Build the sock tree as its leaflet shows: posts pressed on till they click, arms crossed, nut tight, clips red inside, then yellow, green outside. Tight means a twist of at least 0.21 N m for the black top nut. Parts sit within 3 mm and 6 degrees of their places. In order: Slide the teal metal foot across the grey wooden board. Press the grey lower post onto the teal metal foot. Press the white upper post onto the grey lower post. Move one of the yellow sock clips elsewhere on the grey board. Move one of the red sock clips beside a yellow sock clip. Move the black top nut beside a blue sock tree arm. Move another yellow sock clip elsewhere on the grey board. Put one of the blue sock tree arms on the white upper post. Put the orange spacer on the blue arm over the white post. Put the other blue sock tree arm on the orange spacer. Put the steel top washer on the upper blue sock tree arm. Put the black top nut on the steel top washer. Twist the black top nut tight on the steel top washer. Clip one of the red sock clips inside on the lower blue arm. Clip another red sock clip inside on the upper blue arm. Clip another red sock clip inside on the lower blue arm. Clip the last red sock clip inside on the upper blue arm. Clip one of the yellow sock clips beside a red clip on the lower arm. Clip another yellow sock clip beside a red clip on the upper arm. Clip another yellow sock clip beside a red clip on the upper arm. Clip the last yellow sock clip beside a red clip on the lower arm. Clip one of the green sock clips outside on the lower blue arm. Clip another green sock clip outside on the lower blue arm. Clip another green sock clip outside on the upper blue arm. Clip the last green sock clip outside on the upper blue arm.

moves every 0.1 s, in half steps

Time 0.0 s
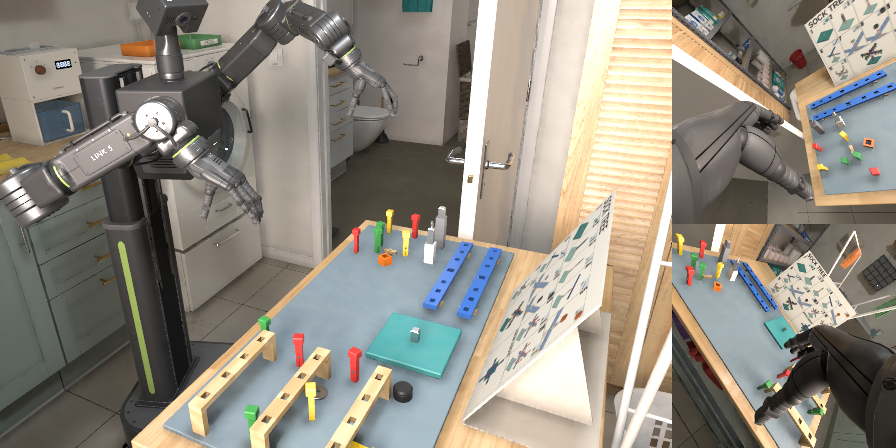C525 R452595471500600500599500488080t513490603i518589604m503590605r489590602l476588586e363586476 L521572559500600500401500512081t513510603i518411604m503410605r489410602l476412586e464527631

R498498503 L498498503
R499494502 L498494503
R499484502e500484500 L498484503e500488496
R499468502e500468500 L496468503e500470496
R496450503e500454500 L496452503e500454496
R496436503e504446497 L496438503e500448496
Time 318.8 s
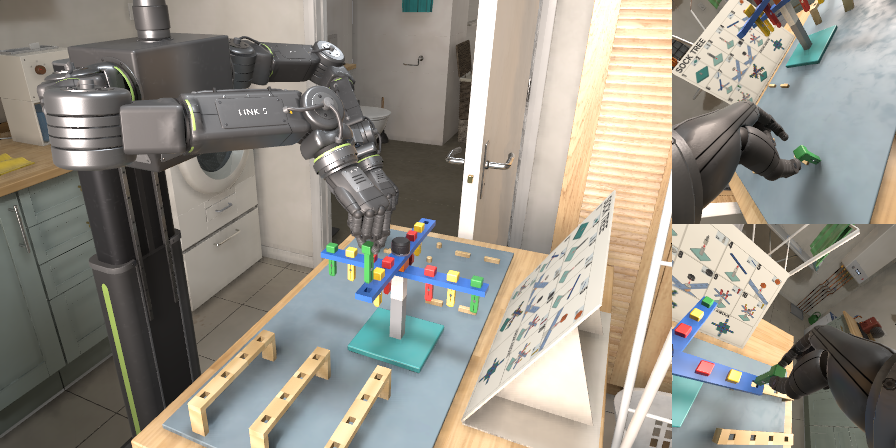C525 R511589427500600500569500428005t513527604i513551605m506538553r492535548l482535543e427538408 L524633544500600500448500586018t512482604i513440605m506463562r492466555l482467550e492554627

hold
R497500498 L497498498
R495500497
L497498496
L497498498
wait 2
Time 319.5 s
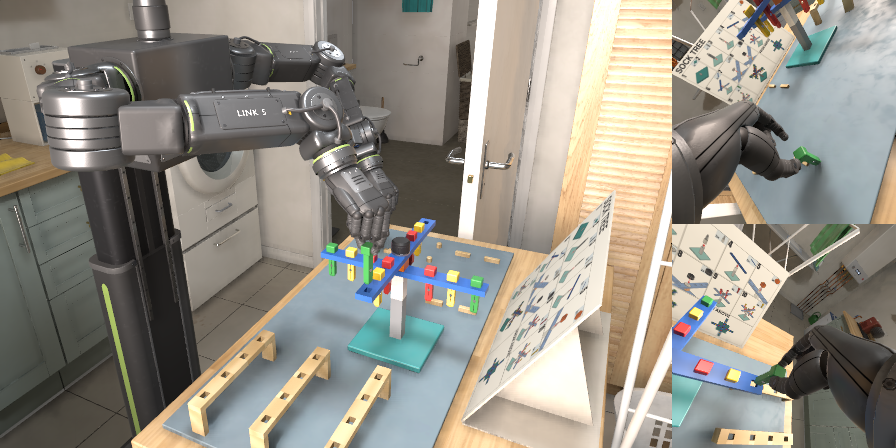C525 R511589426500600500569500428005t513527604i513551605m506538553r492535548l482535543e426539408 L524632544500600500448500586018t512482604i513440605m506463562r492466555l482467550e492554627

R497498501500492500500 L497514501
R497498501498486499500e494488499 L497528501501500503500
R496498503497480501500 L497536501
R497500501497480501500e492484498 L497534501
R497508501 L497522501
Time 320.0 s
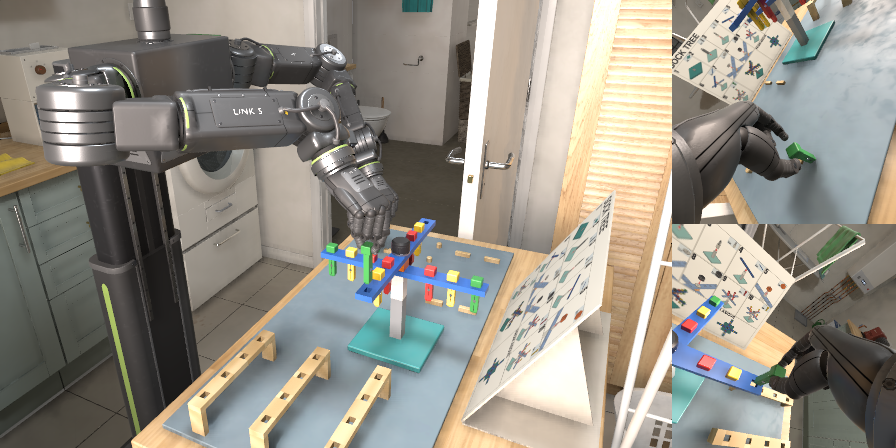C525 R511589427500600498576499435005t513527604i513551605m506538553r492535548l482535543e425537408 L524637544499600500448500586018t512482604i513440605m506463562r492466555l482467550e493556626

R497520501500492500500e500492500
R497532501e505492503
R496538500e505496503
R496544500
R497548501
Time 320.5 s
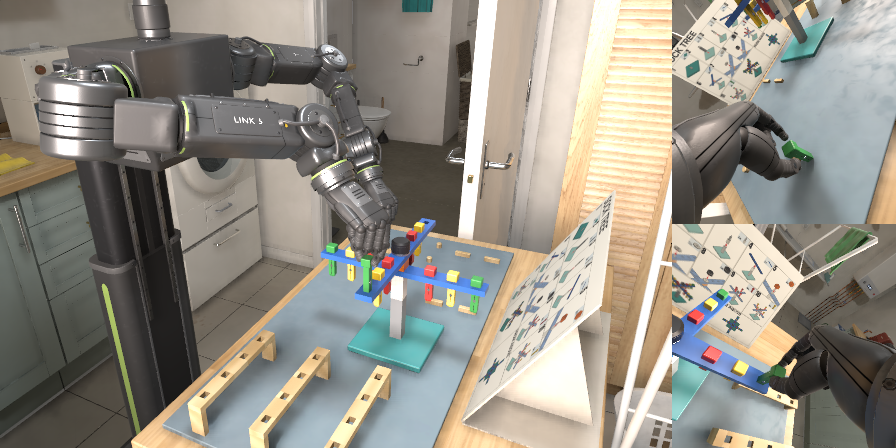C525 R510595427500600498578499438005t513527604i513551605m506538553r492535548l482535543e425536408 L524639544499600500448499586018t512482604i513440605m506463562r492466555l482467550e493556625

R497552501
R497548501
R497534501
hold
hold
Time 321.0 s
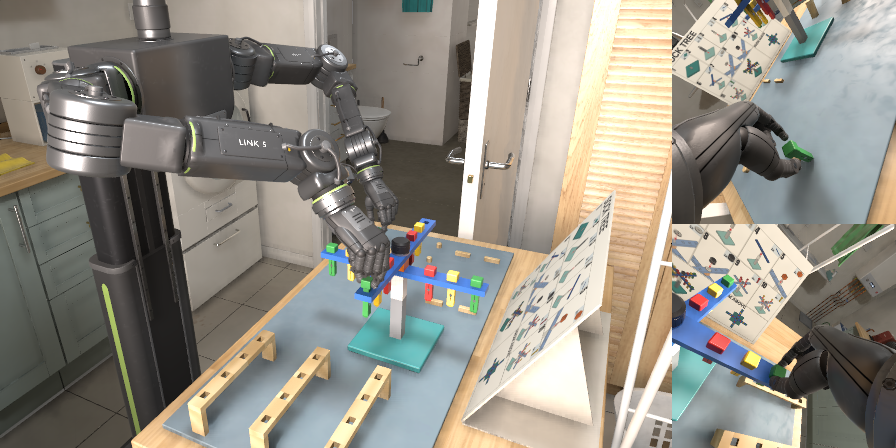C525 R511604427500600498578499437005t513527604i513551605m506538553r492535548l482535543e426540408 L524639544499600500448499586018t512482604i513440605m506463562r492466555l482467550e493556625

R497500501
hold
hold
R497498501t500505498i501494498 L497500501t501496500i500505500
R497496501t500501500i500499500 L497502501
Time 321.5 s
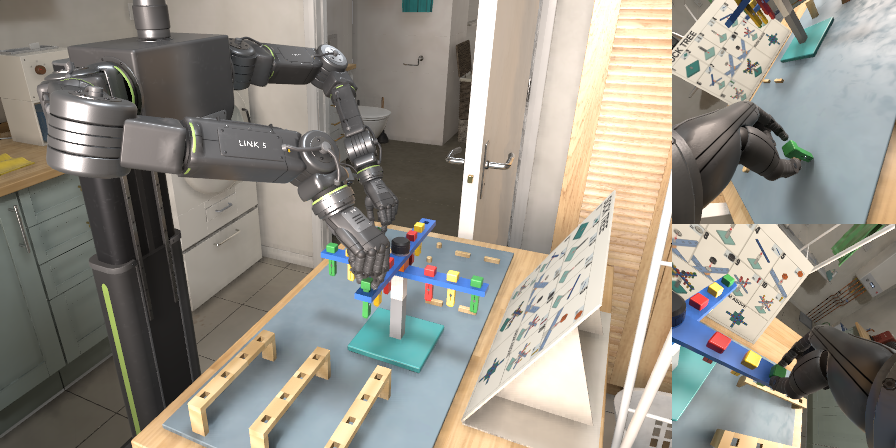C525 R511604427500600498578499437005t513527604i513551605m506538553r492535548l482535543e426540408 L524639544499600500448499586016t512481604i513441605m506463562r492466555l482467550e493556625

R497492501t500499500i500501500 Lt500496500i500505500
R497488501t500498500i500501500 Lt500497500i500505500
R497472501500498500500t500498500i500502500 Lt500497500i500505500
R493456501500496500500t500497500i500503500 Lt500497500i500505500
R470450497500486500500t500495500i500506500m500499503r500499502l500498502 Lt500497500i501505500
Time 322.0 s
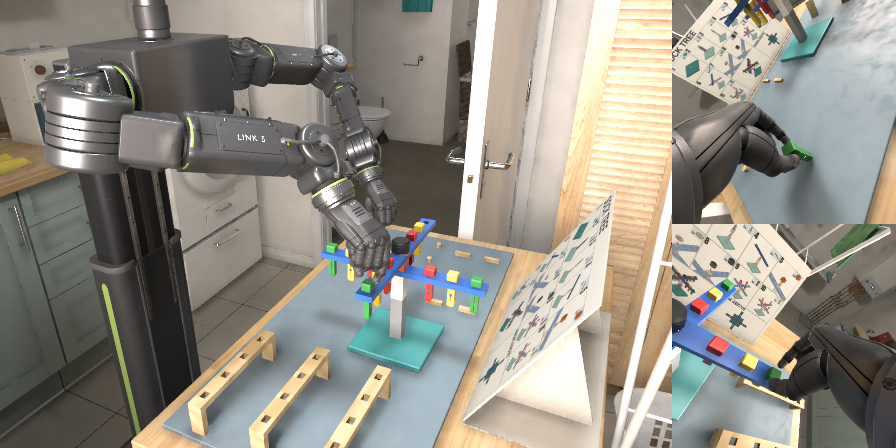C525 R511600427500600498579499438009t513524604i513554606m506538553r492535548l482535543e426539408 L524639544499600500448499586007t513476604i513448606m506463562r492466555l482467550e493556625

R442456493500474500500t500496500m500499506r500497503l500499502e434480475 L498496499t500499500
R414476491503466499500m500499506r500499505l501498505e402488466 L501478494501498498500t500497499i501505498
R393494491502464501500m500500505l500500503 L505454482501494498500t501492498i501508497m500500498r500500498l501500498
R380510490502464501500m500500504r500500502l500500502 L517432461498488499500t501487496i501511495m500500497
R378516489502464501500r500500502l500500501 L530420441500484500500i501510496r500500497
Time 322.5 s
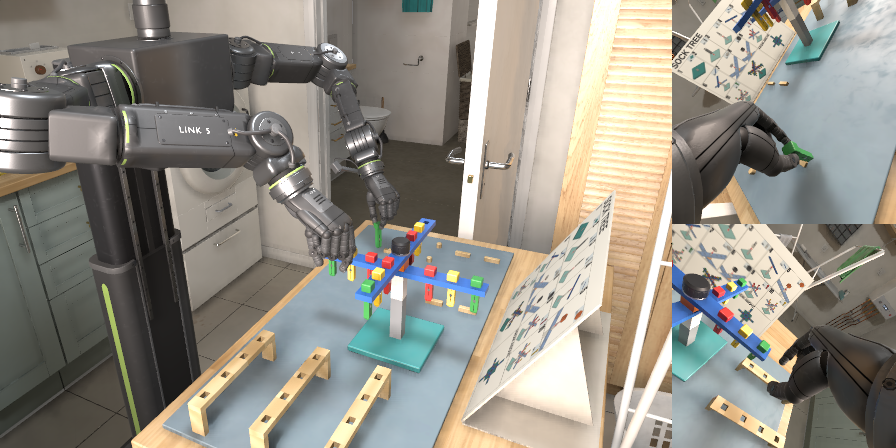C525 R494596425500600499590499456015t513520604i513559606m506536561r492534553l482534547e406537402 L525634542500600500446500584005t513475604i513451605m506463560r492466554l482467548e494555625

R381520491502466501500l500500501 L539414426500480500500m500500497l500500498
R389520490502468501500i499500500r500500502l500500501 L543410419500478500500i502511497r500500498
R405518493502472501500l500500501 L544408417500476500500m500500497r500500498l500500498
R425512495502478501500l501499502 L544406417499476497500i502511496r500500498l500499498
R453508499 L544406417499476497500
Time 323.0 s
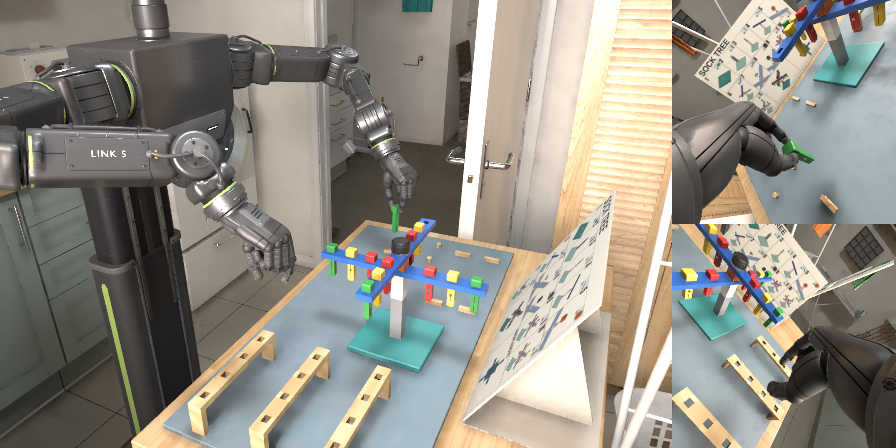C525 R473599423501600499597499476015t513520604i512559606m506536562r492534555l482533549e381542401 L534616526499600500433499575005t513474604i514451606m506463556r492466551l482467546e503553615

L544406417499476497500m500500498r500500498l500499498
R490502501 L545408415500476500500e549472417
Re497496501 L543410414500476500500
L538412411500476500500t502489497m500499498r500499498l500499499
L529416406499476497500
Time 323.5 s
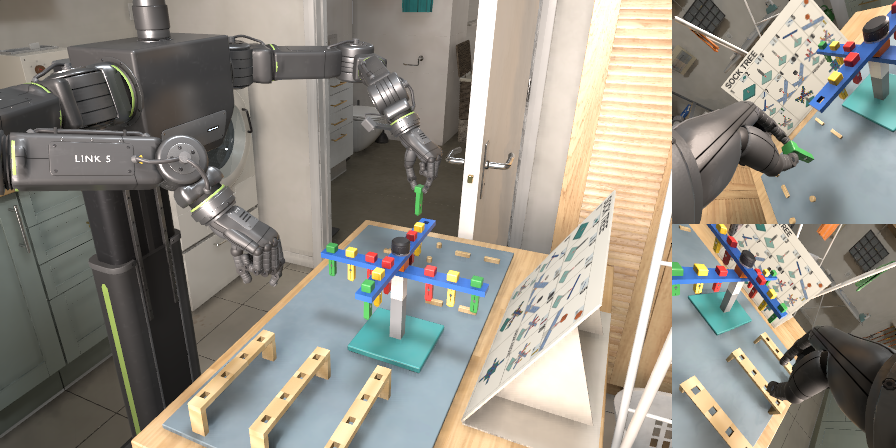C525 R470600423500600500598500479015t513520604i512559606m506536562r492533555l482532550e377543401 L544597508499600500422499562005t513474604i514451605m506463554r492466548l482465544e512548597

L510436400499476497500
L494456396499476497500e523474385
L480480409500478500500r499499499e516468394
L474496428500484500500e508468415
L478502458499490497500e503478449
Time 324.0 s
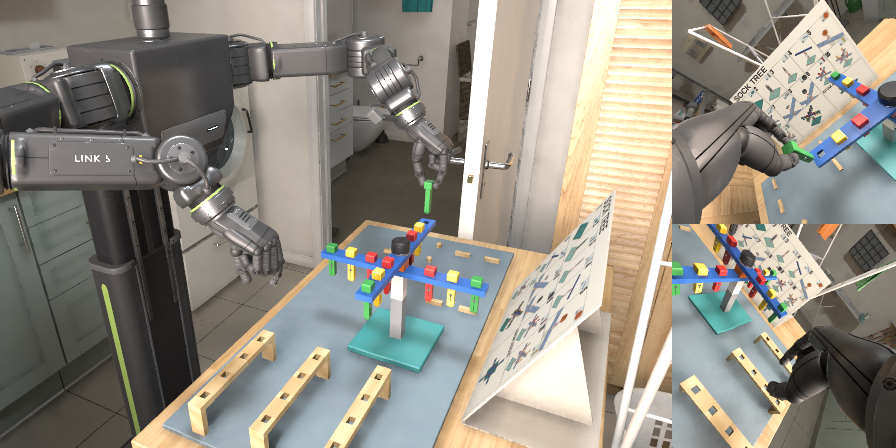C525 R470600423500600500598500479015t513520604i512559606m506536562r492533555l482532550e378542401 L544589489499600500413499550005t513474604i514451605m506462553r492465547l482465543e517542576

Le500486475
hold
hold
hold
L499498502
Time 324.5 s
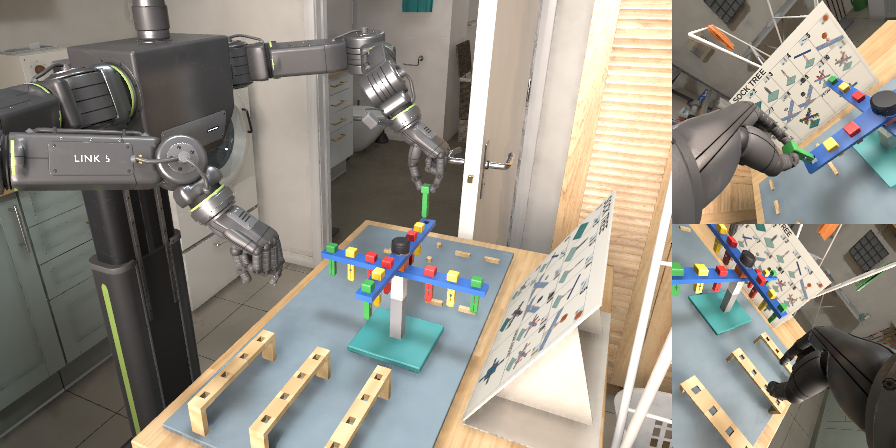C525 R470600423500600500598500479015t513520604i512559606m506536562r492533555l482532550e377543401 L542589486501600500412501547005t513475604i514451605m506462553r491464547l482465543e517540573

hold
hold
R500498504 L500498504
hold
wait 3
L501500503501498503500
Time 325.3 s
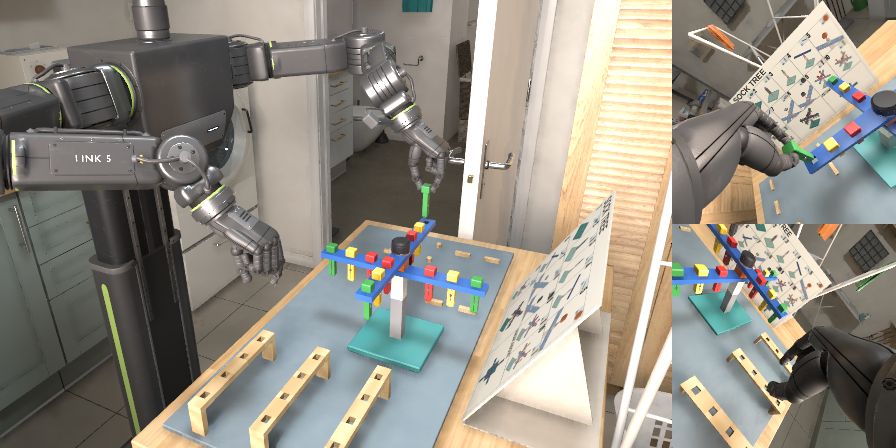C525 R470600423500600500598500479015t513520604i512559606m506536562r492533555l482532550e378543401 L542589486501600500412501547005t513475604i514451605m506462553r491464547l482465543e517540573

L504504505501496503500e500496491
L503512504e499490493
L501522503e500496491
L498532503e500502496
L498538503
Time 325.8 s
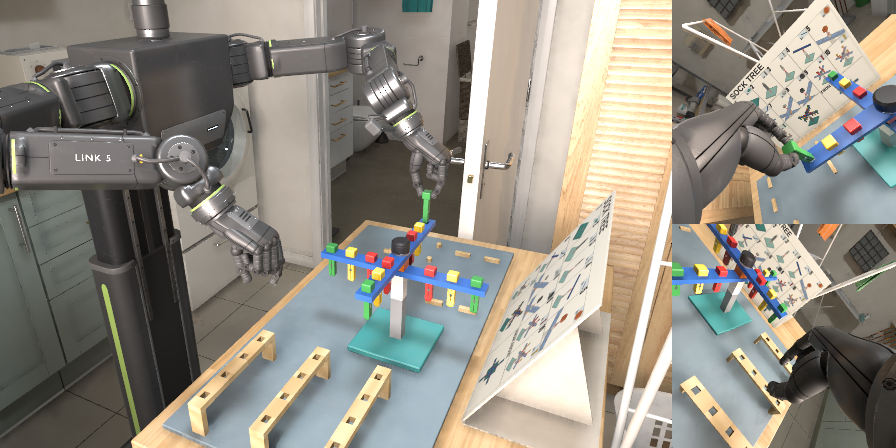C525 R470600423500600500598500479015t513520604i512559606m506536562r492533555l482532550e378542401 L543593486499600500411499545005t513475604i514451605m506462553r491464547l482465543e517539572

L500546504
L499552502
L501554503
L499550502
L498534503
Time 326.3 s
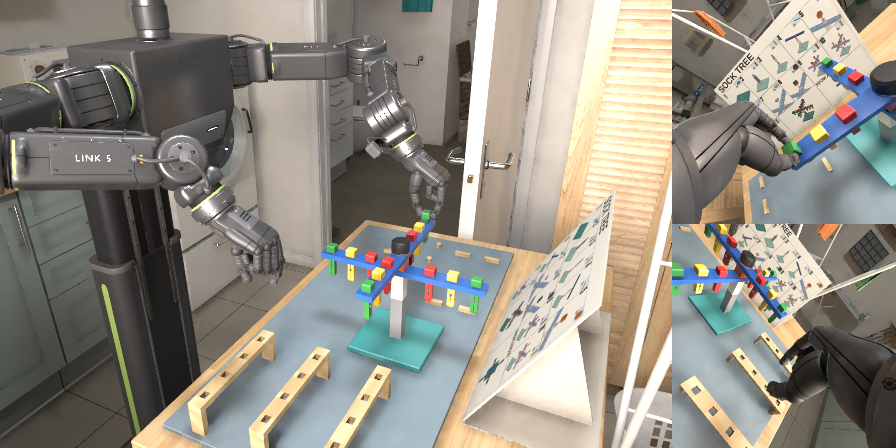C525 R470600423500600500598500479015t513520604i512559606m506536562r492533555l482532550e378543401 L543603486499600500411499545005t513475604i514451605m506462553r491464547l482465543e517544572

hold
L498506503
hold
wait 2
L499498502t501494498i501506498
L499496502t500499500i500501500
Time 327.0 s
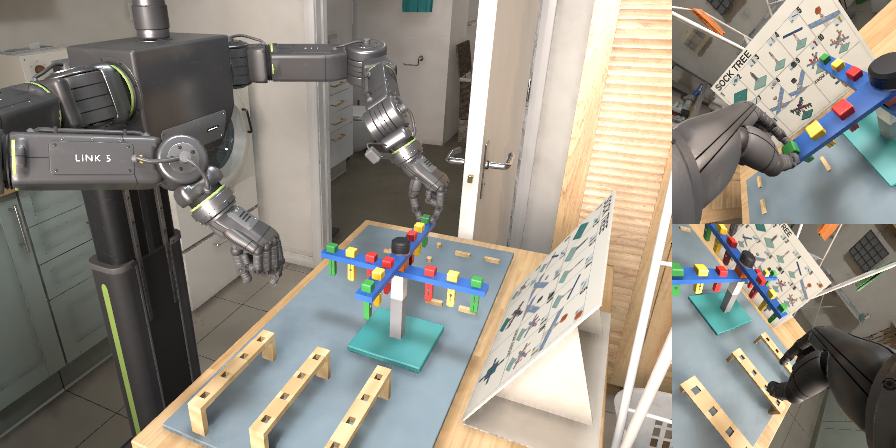C525 R470600423500600500598500479015t513520604i512559606m506536562r492533555l482532550e378543401 L543605486499600500411499546006t513475604i514450605m506462553r491464547l482465543e517545571

L499492502t500501500i500499500
L498486503t500502500i500499500
L498468503t500502500i500498500
L493448508500504500500t500502500i500497500
L472446530500512500500t500503500i500496500e497470537
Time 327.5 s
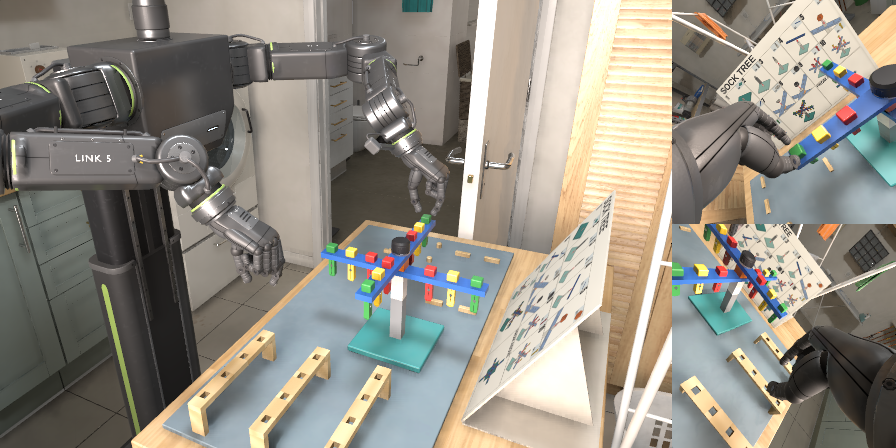C525 R470600423500600500598500479015t513520604i512559606m506536562r492533555l482532550e378543401 L543601486499600500411499546010t513477604i513448605m506462553r491464547l482465543e517544572

L444460556500520500500t500502500i500495500m500502503r500500503l500502502e493472570
L419484579500524500500i499496500m500500505r500501503l500501502e489484590
L407502592500526500500i499497500m500500505r500502506l500501503
L402514597500524500500m499500505r500500504
L404518593499524502500m499501504r500500503l501502503
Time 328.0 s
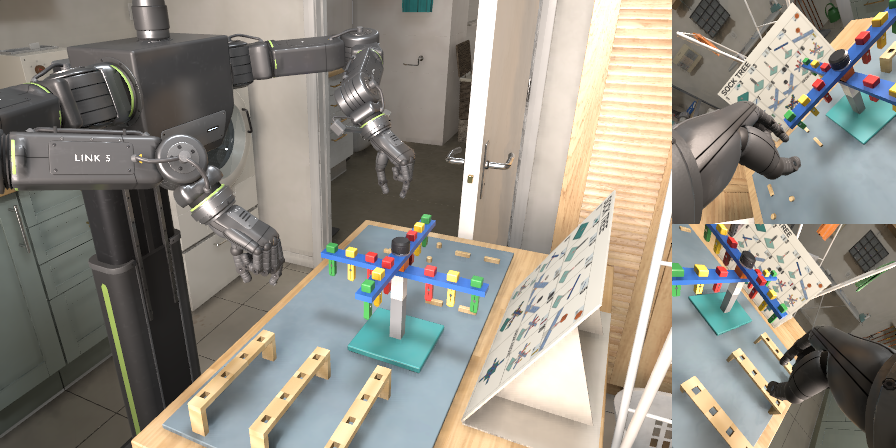C525 R470600423500600500598500479015t513520604i512559606m506536562r492533555l482532550e378543401 L526598502501600500420501560014t513479604i513442605m505463559r491466553l481466546e515541590

L417518579501520503500r500500502l501502503
L435514562501516503500m500500502r500500502l501501503
L458510538
Lr500500501
hold
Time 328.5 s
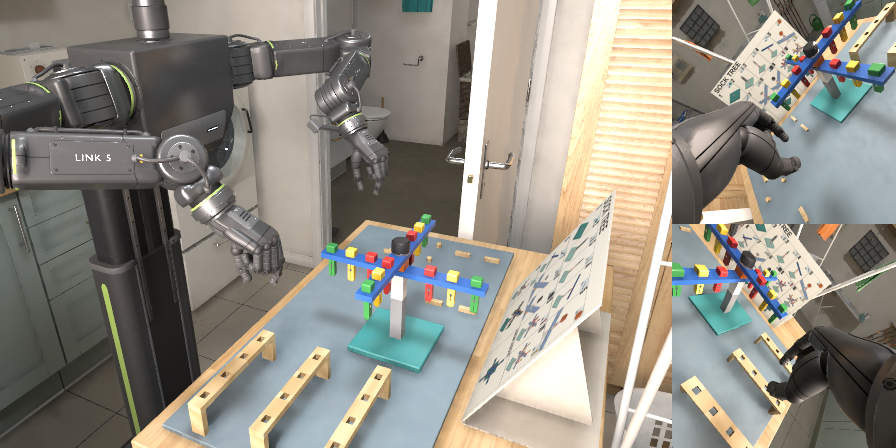C525 R470600423500600500598500479015t513520604i512559606m506536562r492533555l482532550e378543401 L516600512500600500426500567014t513480604i513442606m505464562r491466555l482468550e511543602

hold
hold
L498498503
hold
hold
hold
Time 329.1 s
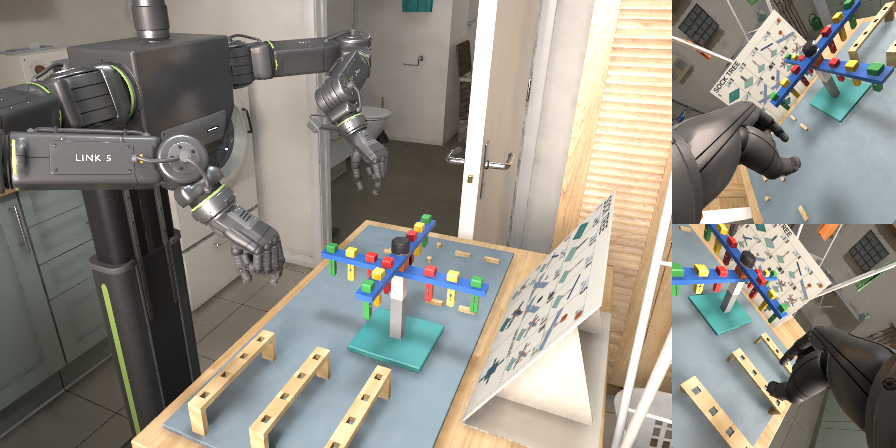C525 R470600423500600500598500479015t513520604i512559606m506536562r492533555l482532550e378543401 L516600512499600500426500567014t513480604i513442606m505464562r491466555l482468550e510543602

hold
hold
hold
hold
hold
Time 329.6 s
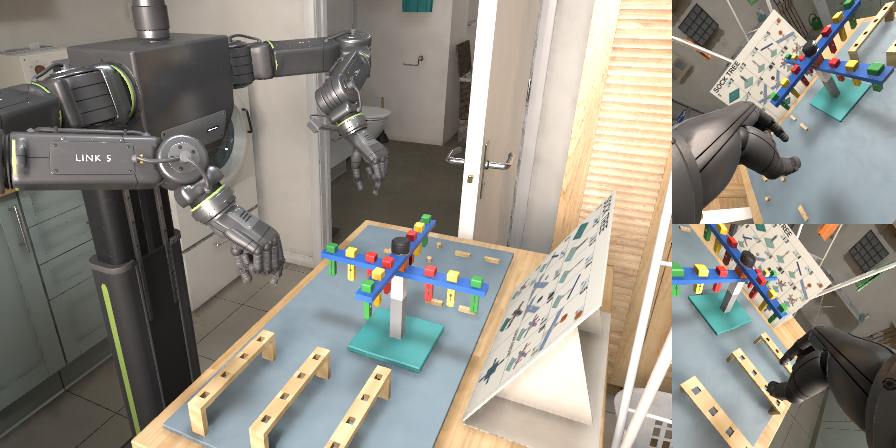C525 R470600423500600500598500479015t513520604i512559606m506536562r492533555l482532550e378543401 L516600512499600500426500567014t513480604i513442606m505464562r491466555l482468550e510543602

hold
hold
hold
hold
hold
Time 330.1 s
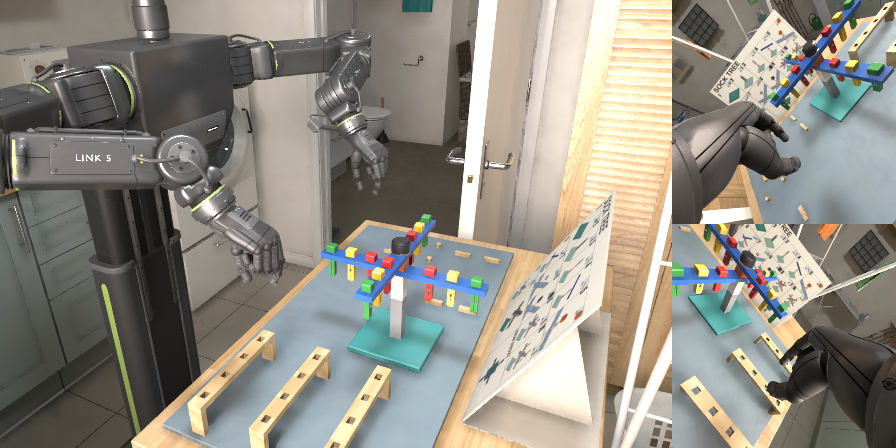C525 R470600423500600500598500479015t513520604i512559606m506536562r492533555l482532550e378543401 L516600512499600500426500567014t513480604i513442606m505464562r491466555l482468550e510543602

done
